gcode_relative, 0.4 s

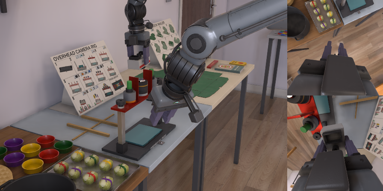R 544 -175 1064, -6 -3 -100, 95 -29 -5, 60. L 376 422 1076, 33 -46 -83, -81 -58 0, 25. Base. Camera 266 1311 1480, 16 -92 -35, -99 -17 0

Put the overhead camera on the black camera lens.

T1 G91 G1 X-13.1 Y84.1 Z60.1 A1.9 B-1.0 C-1.8 S48.4
